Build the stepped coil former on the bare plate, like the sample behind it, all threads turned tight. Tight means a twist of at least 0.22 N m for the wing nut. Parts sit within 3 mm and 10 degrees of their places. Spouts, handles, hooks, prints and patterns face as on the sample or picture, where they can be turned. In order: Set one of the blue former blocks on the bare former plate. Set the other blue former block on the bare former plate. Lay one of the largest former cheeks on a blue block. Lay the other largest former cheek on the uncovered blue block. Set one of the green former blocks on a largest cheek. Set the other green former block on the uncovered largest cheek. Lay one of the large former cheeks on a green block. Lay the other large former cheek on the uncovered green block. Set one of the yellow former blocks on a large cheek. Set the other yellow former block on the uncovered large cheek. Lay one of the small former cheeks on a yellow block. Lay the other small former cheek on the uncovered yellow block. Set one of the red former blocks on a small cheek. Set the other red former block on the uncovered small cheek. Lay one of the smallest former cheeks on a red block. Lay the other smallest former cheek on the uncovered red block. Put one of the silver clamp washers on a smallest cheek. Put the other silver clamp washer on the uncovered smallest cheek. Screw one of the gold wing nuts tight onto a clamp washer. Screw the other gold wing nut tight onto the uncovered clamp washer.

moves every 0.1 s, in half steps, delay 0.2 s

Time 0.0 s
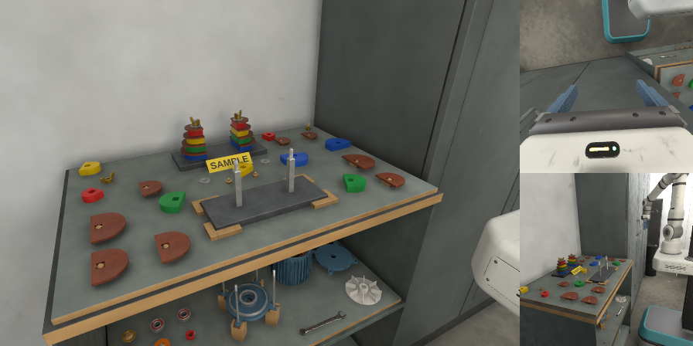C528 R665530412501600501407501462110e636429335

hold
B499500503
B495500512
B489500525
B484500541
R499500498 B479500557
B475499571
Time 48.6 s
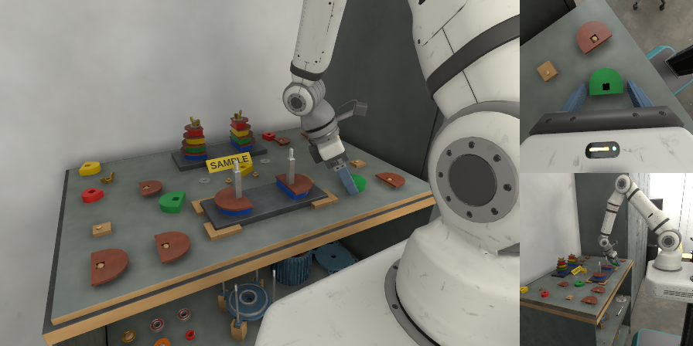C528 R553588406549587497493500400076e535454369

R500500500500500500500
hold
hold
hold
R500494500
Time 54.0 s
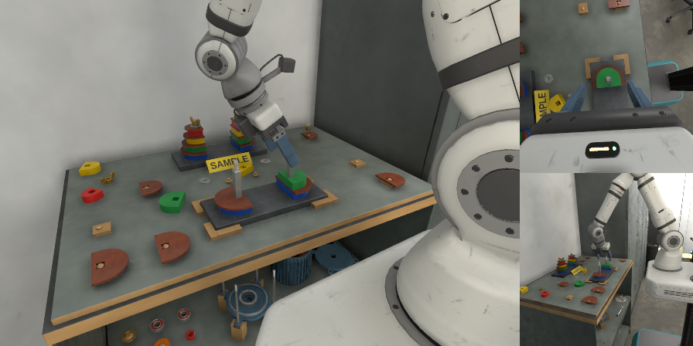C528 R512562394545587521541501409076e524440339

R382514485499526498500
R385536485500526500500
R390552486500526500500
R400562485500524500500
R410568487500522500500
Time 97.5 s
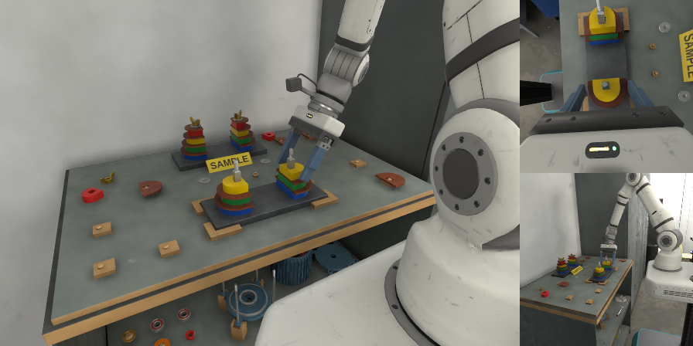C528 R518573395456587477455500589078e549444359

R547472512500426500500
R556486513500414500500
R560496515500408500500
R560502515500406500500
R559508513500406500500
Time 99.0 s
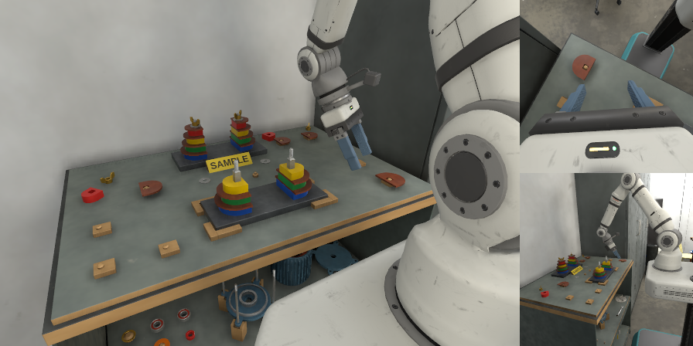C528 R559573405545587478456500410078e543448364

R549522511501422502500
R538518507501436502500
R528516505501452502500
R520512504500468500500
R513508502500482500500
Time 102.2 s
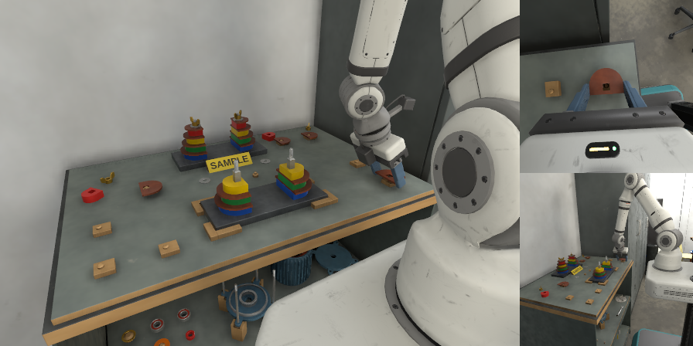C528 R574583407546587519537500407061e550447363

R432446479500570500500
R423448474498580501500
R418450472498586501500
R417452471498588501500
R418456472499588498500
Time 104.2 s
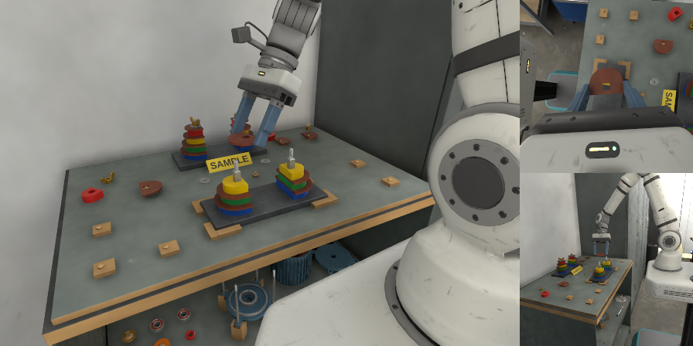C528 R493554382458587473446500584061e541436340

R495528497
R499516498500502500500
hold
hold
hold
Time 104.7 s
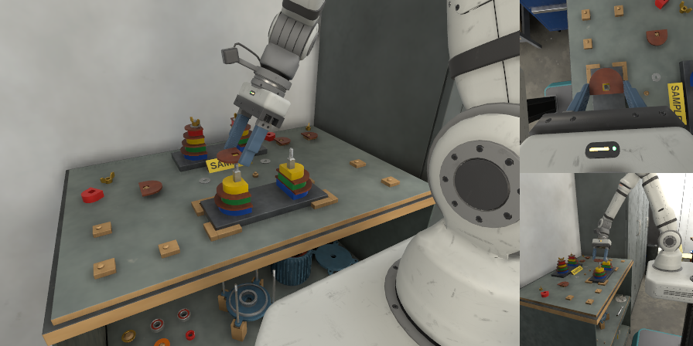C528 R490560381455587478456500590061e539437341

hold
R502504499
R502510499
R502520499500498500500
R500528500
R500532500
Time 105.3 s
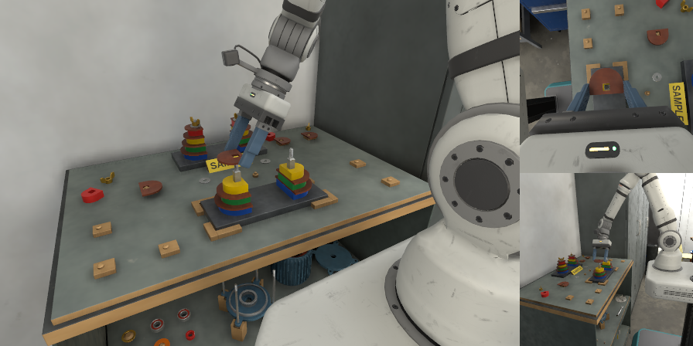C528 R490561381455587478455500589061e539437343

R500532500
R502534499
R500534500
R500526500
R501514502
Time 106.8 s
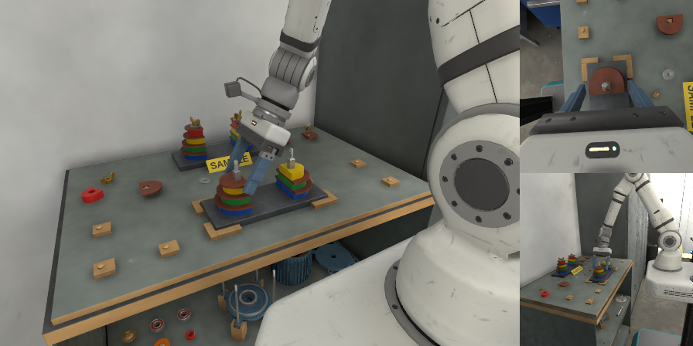C528 R491573381456587477455500589078e535442352

R497478500
R490450503
R475428508
R442432518
R410456530
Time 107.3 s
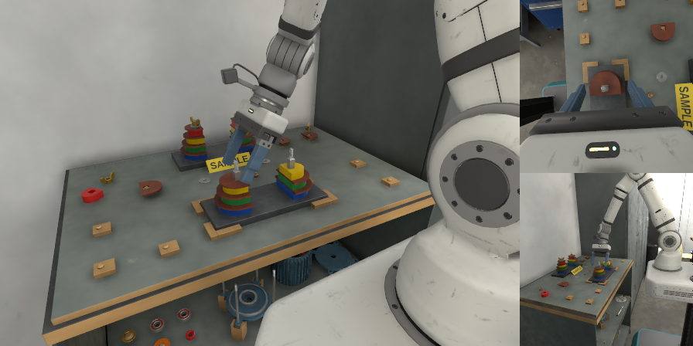C528 R488563382456587477455500589078e537439345

R391494538500502500500
R386524539
R389546537
R394558536
R404564532
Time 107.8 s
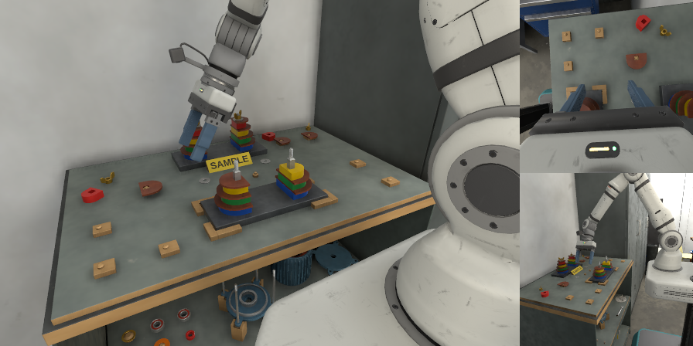C528 R464561391456587478455500589078e527443348

R414564529
R429560524
R442552521
R459538514
R475526508
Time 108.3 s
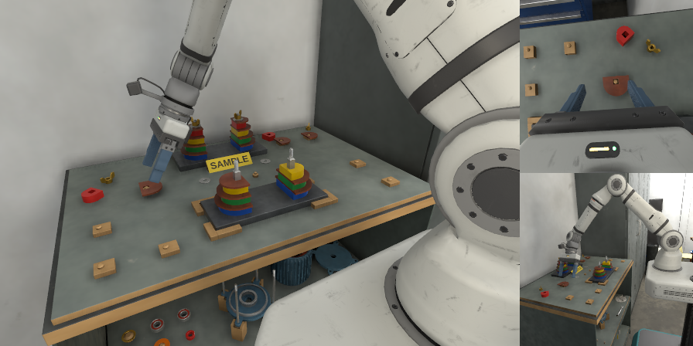C528 R441576399456587477455501589078e509459361

R488516505
R494508502
hold
hold
R502500499
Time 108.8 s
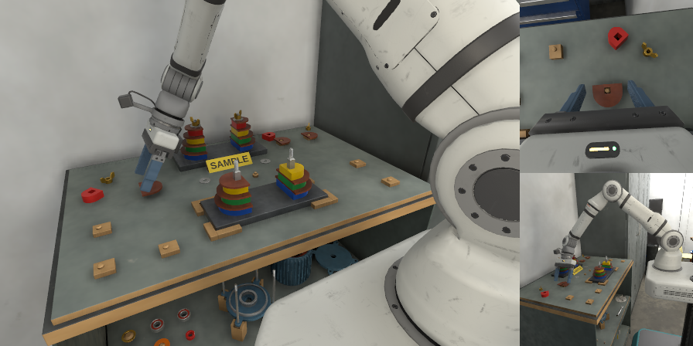C528 R436582401455587478456500590078e504466364

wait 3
R501504502
R503512503
R503522503
R501528502
R500522500
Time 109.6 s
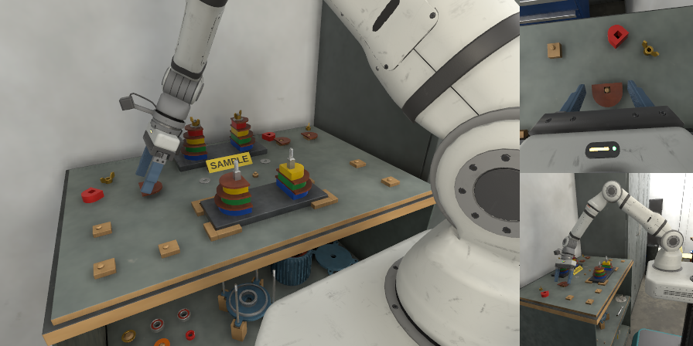C528 R436584401455587478456500590078e504467365

R500512500
hold
hold
hold
R500500500500500500473
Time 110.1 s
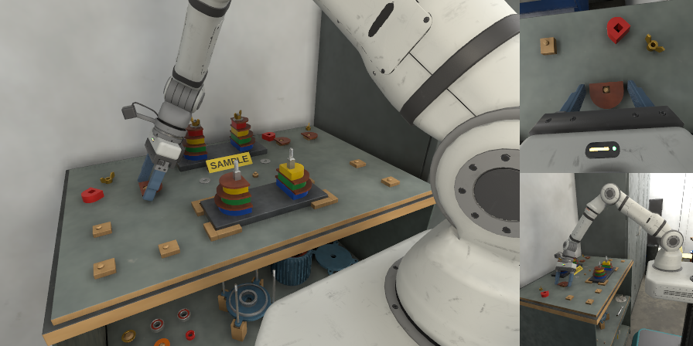C528 R436587401455587478456500590078e503469366

hold
hold
hold
hold
hold
R502494499
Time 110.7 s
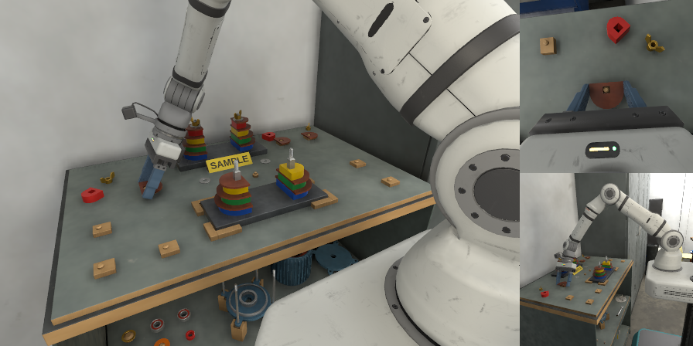C528 R436587401455587478456500590061e503469366

R503486500
R514468498
R533442498
R560424496
R590424494
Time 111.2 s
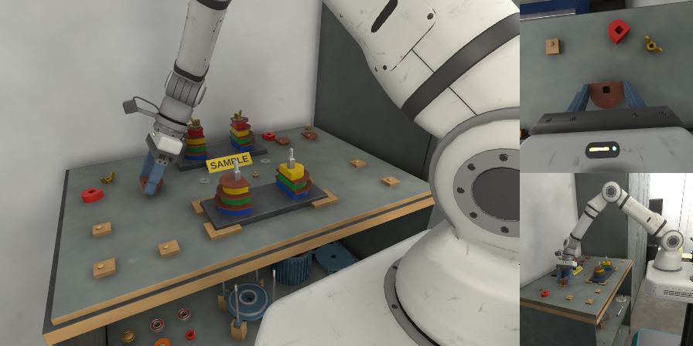C528 R439581401455587478456500590061e506464364

R607434493
R617442492499500498500
R621452491
R624458491
R626464490
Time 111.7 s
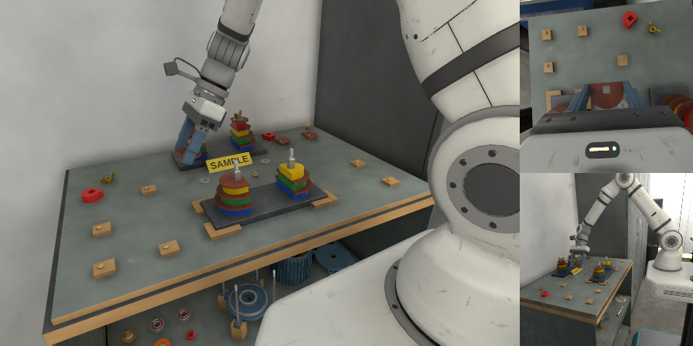C528 R464565399455587478456500590061e522450357

R627470488
R626478490
R620484492
R607492493
R590500494
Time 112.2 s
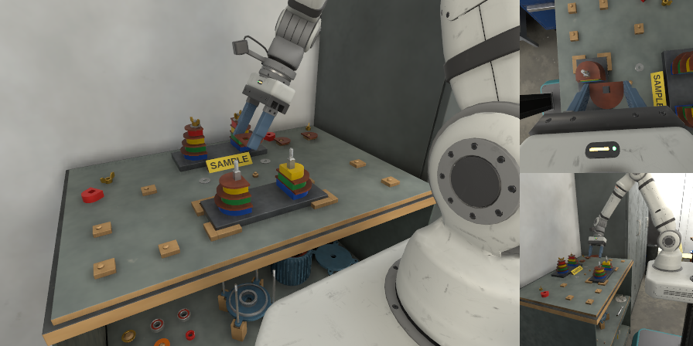C528 R500557395455587478456500590061e543439348

R567510495
R544516496
R524516498
R510510499
R503504500
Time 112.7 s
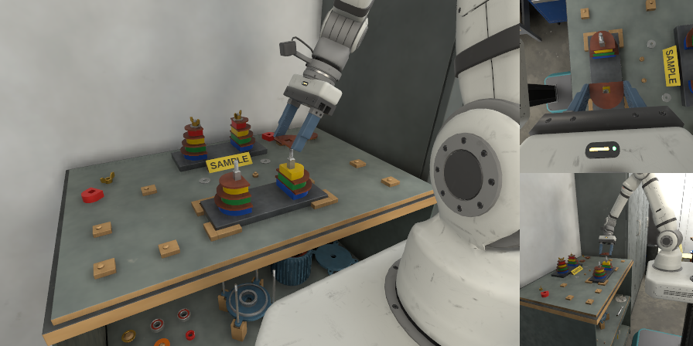C528 R516559394456587478456500590061e549438348

hold
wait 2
R503504500
R503510500500498500500
R502520499
R500528500
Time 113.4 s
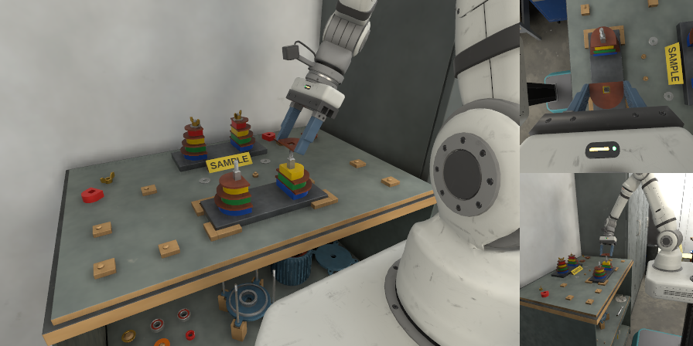C528 R516561394456587478455500590061e549439349

R500532500
R500532500
R502534499
R502534499
R500526500
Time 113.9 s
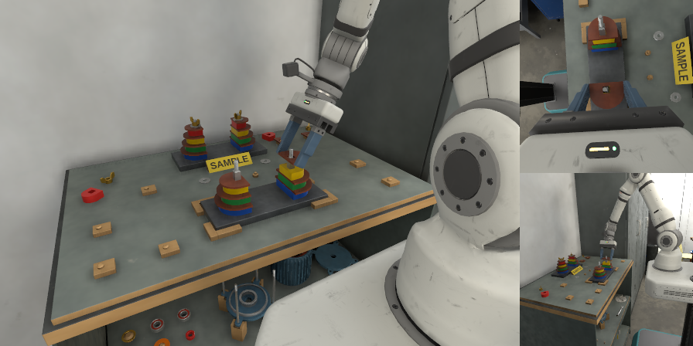C528 R516569394456587477455501589061e549442355

R500514500
hold
hold
R500502500500500500513
hold
hold
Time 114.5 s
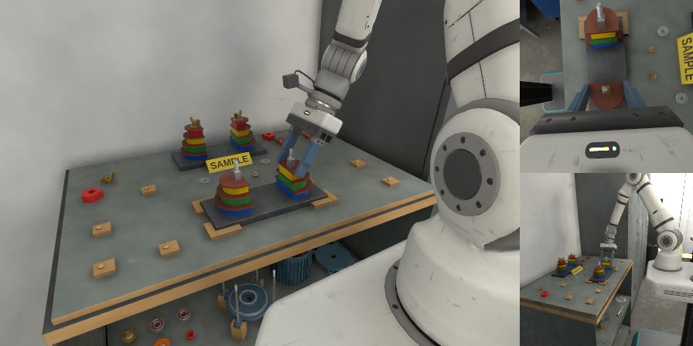C528 R516572394456587478455500589061e548444358

hold
hold
hold
R500494500
R500486500
R499466508500504500500
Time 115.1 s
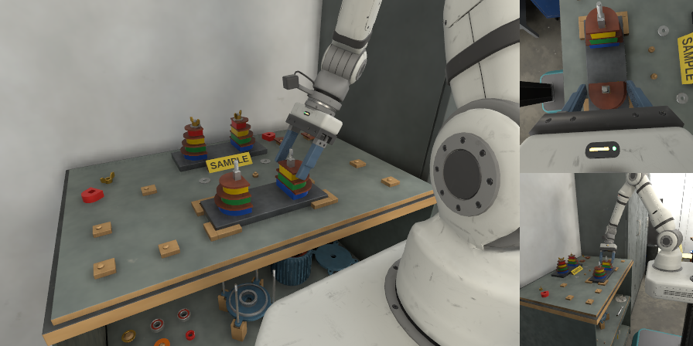C528 R516573394456587478455500589074e548444358

R498436525500510500500
R494424555500522500500
R490434587500536500500
R487458614500548500500
R485482626500554500500
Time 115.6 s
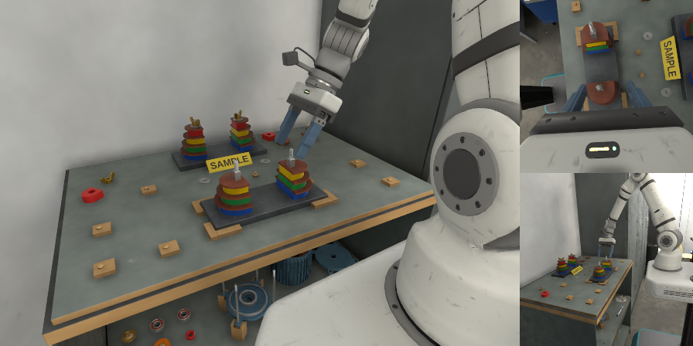C528 R516559402454587483466500594074e550440351

R486504628500556500500
R486520628500554500500
R486530628500554500500
R485536626502554499500
R486542625502554499500
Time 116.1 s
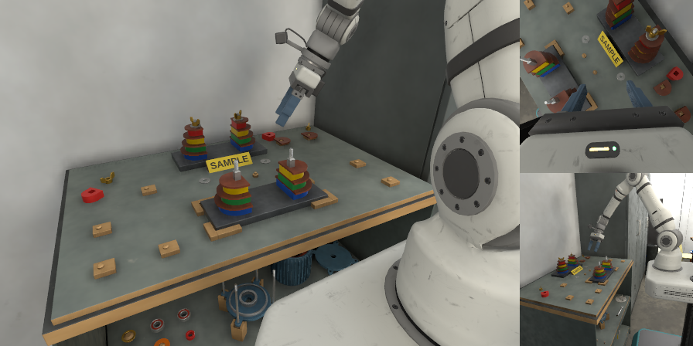C528 R513557435451587506514501599074e548448364

R486548622503554500500
R488554615503550500500
R489556607502546499500
R489556594502542499500
R490552577503534500500
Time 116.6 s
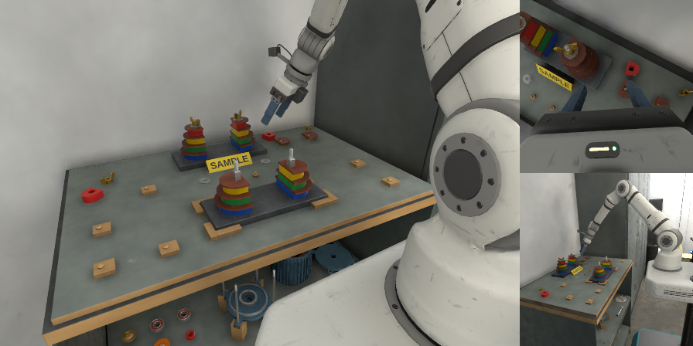C528 R510569467459587528557501582074e543463381

R494544555503524500500
R497536534500516500500
R499526517500508500500
R498514507
hold
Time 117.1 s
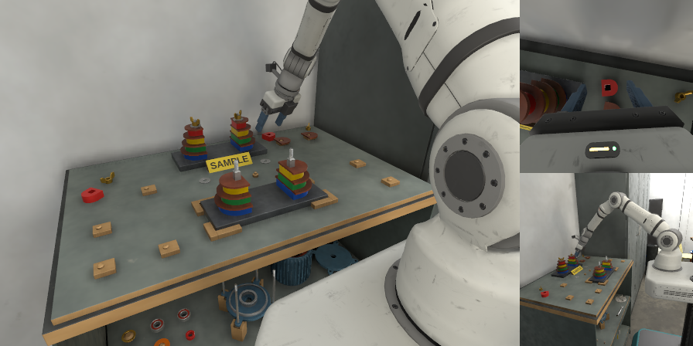C528 R508580483467587537575501566074e540475389

R500500500
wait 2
R503506500502502499477
R506512500
R504520499500500500500
R504526499
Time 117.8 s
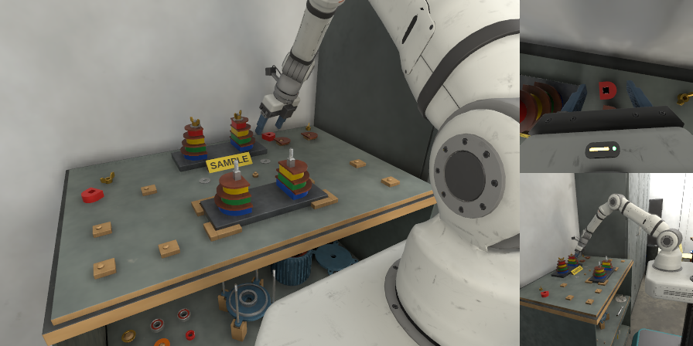C528 R508582484468587538576500565074e539476389

R502522499
R500512500
R500504500
hold
hold
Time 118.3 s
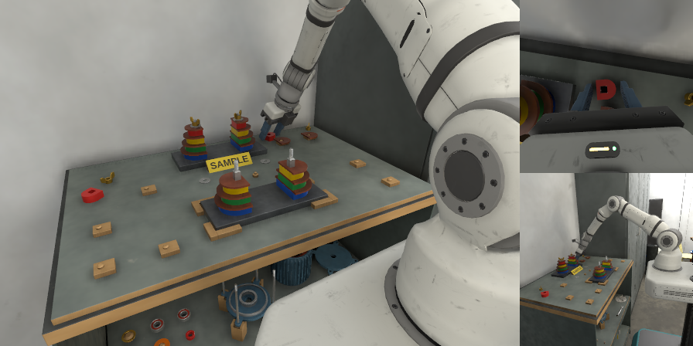C528 R509587484468587538576500566051e539478391

hold
R500498500500500500473
hold
hold
hold
hold
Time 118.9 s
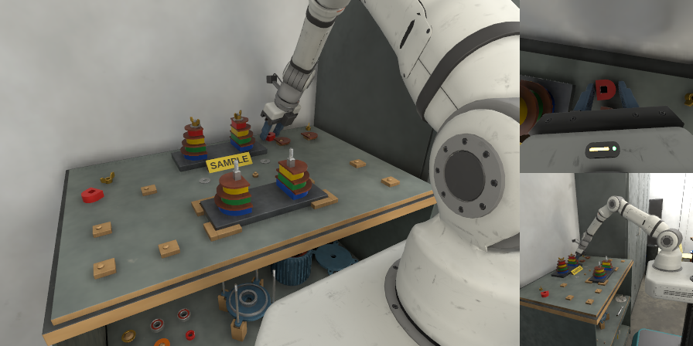C528 R509587484468587538576500565036e539478391

hold
R500496497
R500486497500498500500
R497468484500488500500
R493444464500470500500
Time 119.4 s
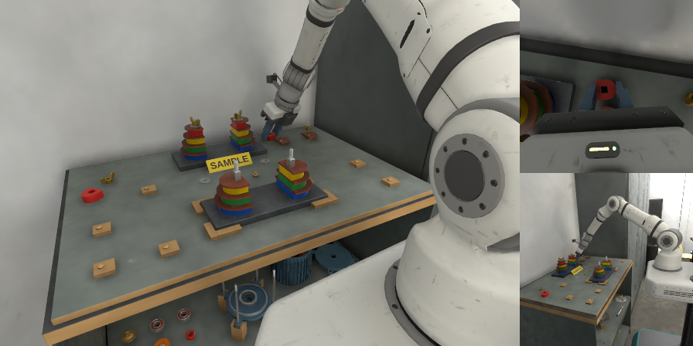C528 R509587484468587537575500566034e540478391

R489432438500450500500
R487430417498434501500
R485440402498422501500
R482448397498418501500
R483454394498416501500
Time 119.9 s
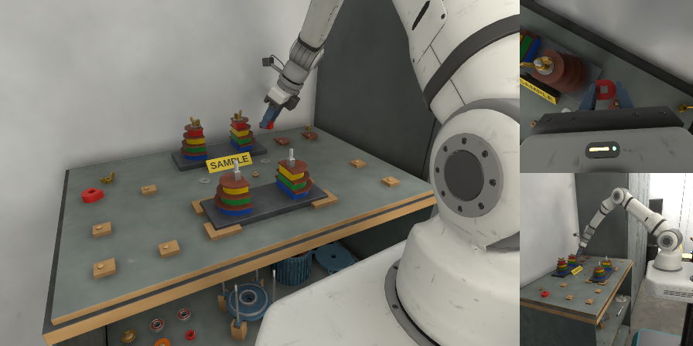C528 R506572469456587522544499590034e542467384

R481460392498414501500
R481464392498412501500
R481466392497412500500
R483470391499412498500
R483472391499412498500
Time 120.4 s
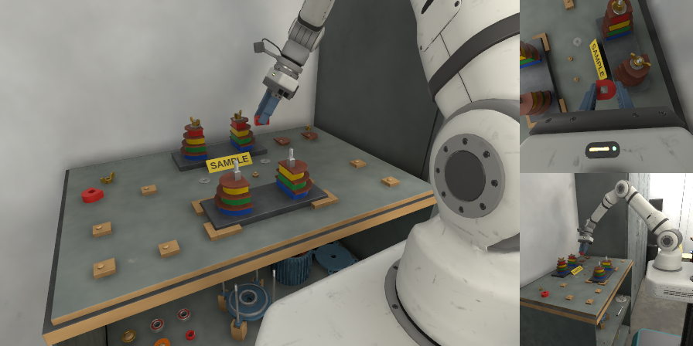C528 R500560438454587481461499592034e541457375

R482476389497412500500
R480478391498412501500
R482484389498412501500
R482486389499414498500
R483490394499416498500
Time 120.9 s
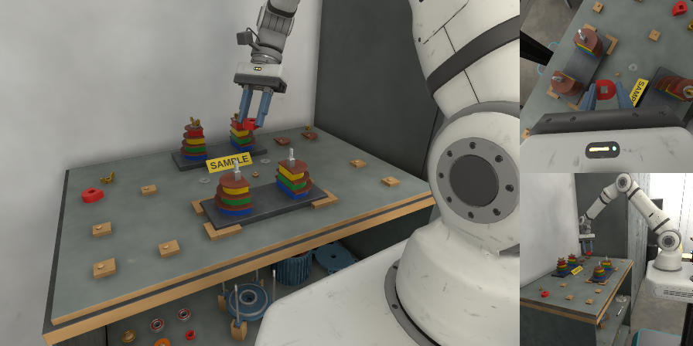C528 R495554410482587454407499536034e532451365

R482496399500418500500
R486502410498428501500
R489508425497442500500
R492514444499456498500
R494520466500472500500
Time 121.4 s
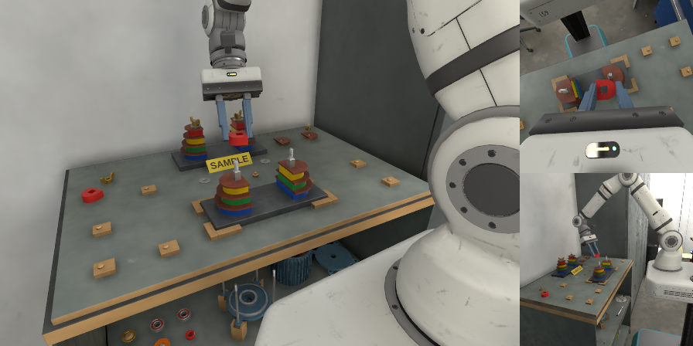C528 R491554385515587453405500469034e523447353

R497518481500486500500
R499512493500494500500
R499506498
hold
hold
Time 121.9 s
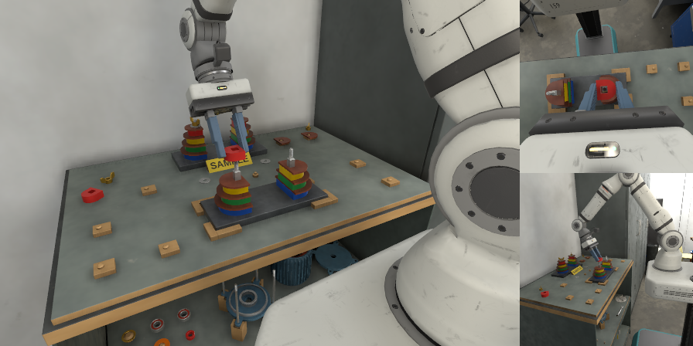C528 R490558380522587456411500455034e519447351

hold
R500504500
R502508499500502500500
R502518499
R502526499
R500530500
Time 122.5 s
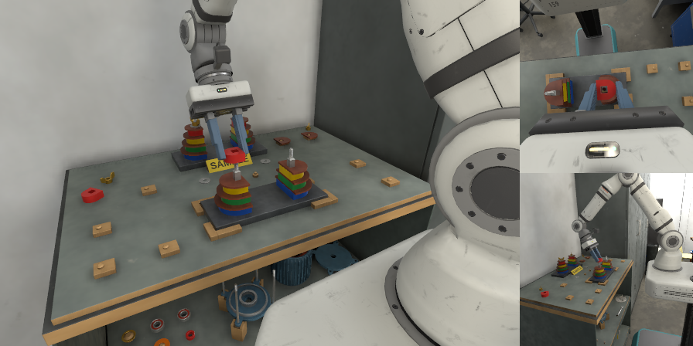C528 R490559380522587456410500456034e519448352

R500530500
R500530500
R500528500
R500520500
R502512499
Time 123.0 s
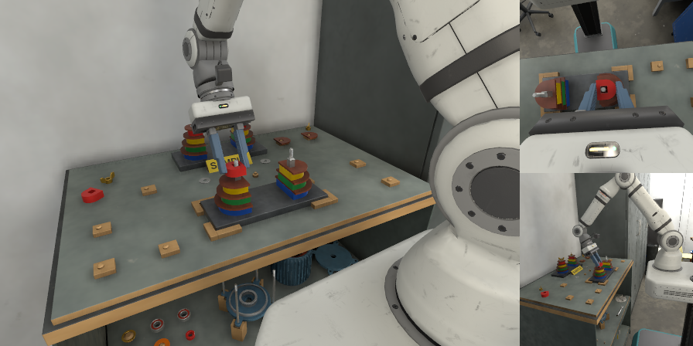C528 R490566380522587455410500456034e517450354

hold
hold
R500504500500500500518
hold
hold
